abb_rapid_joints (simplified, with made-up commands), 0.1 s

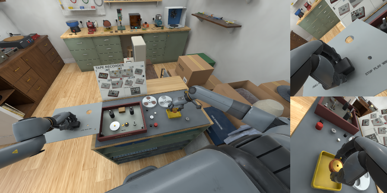R joints -7 71 -13 104 100 -54 -61, 440 -380 67, 0 1 -100, 45 89 0, 33, tips 17 22 123, 26 71 125, 6 70 125, -13 42 57. L joints 67 95 -106 127 23 -31 81, 506 294 155, -1 0 -100, -99 14 1, 29, tips 17 -24 123, 26 -69 125, 6 -69 124, -15 -69 121. Torso joints 771. Base. Head -19 49. Camera 125 -26 693, 62 -22 -75, -33 -94 0
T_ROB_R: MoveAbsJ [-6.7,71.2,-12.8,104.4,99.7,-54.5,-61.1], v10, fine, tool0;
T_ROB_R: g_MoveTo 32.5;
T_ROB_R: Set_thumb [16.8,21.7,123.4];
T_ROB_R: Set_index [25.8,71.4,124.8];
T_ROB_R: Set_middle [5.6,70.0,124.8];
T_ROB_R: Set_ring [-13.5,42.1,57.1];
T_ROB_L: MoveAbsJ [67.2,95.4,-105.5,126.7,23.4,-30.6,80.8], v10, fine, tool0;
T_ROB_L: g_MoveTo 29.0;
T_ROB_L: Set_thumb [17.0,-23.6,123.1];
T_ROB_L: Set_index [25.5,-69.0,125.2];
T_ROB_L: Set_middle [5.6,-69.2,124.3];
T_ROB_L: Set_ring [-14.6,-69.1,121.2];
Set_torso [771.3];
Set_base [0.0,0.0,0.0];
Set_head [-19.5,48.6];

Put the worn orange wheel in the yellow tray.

T_ROB_R: MoveAbsJ [-6.3,70.9,-12.4,102.6,101.0,-56.3,-64.5], v80, fine, tool0;
T_ROB_R: g_MoveTo 17.8;
T_ROB_R: Set_thumb [17.8,32.3,121.5];
T_ROB_R: Set_index [24.8,65.3,123.7];
T_ROB_R: Set_middle [5.6,64.6,123.3];
T_ROB_R: Set_ring [-13.3,41.8,57.2];
T_ROB_L: MoveAbsJ [67.0,95.8,-105.4,127.1,22.7,-30.7,81.2], v20, fine, tool0;
T_ROB_L: g_MoveTo 14.1;
T_ROB_L: Set_thumb [23.8,-72.7,97.1];
T_ROB_L: Set_index [22.5,-37.3,112.0];
T_ROB_L: Set_middle [5.6,-51.1,115.7];
T_ROB_L: Set_ring [-15.6,-61.8,119.3];
